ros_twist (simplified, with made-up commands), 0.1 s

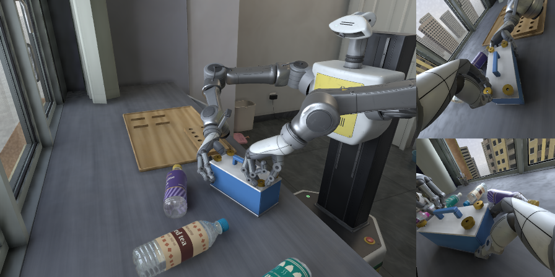R 673 61 40, -16 80 -58, 98 20 0, 85, tips 10 0 134, 26 105 137, 8 98 136, -11 46 60. L 663 234 108, 0 0 -100, -63 78 0, 13, tips 16 -36 134, 26 -66 135, 7 -66 135, -12 -46 60. Base. Camera 1076 702 521, -43 -79 -43, -88 48 0

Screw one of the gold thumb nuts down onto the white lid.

right_twist: {linear: {x: 0.000, y: 0.000, z: 0.000}, angular: {x: 0.00, y: 0.00, z: 0.00}}
right_gripper: {position: 0.070}
right_thumb: {thumb_x: 0.000, thumb_y: 0.000, thumb_z: 0.000}
right_index: {index_x: 0.000, index_y: 0.000, index_z: 0.000}
right_middle: {middle_x: 0.000, middle_y: 0.000, middle_z: 0.000}
right_ring: {ring_x: 0.000, ring_y: 0.000, ring_z: 0.000}
left_twist: {linear: {x: 0.000, y: 0.000, z: 0.000}, angular: {x: 0.01, y: 0.00, z: -0.28}}
left_gripper: {position: 0.000}
left_thumb: {thumb_x: 0.000, thumb_y: 0.000, thumb_z: 0.000}
left_index: {index_x: 0.000, index_y: 0.000, index_z: 0.000}
left_middle: {middle_x: 0.000, middle_y: 0.000, middle_z: 0.000}
left_ring: {ring_x: 0.000, ring_y: 0.000, ring_z: 0.000}
cmd_vel: {linear: {x: 0.000, y: 0.000}, angular: {z: 0.00}}
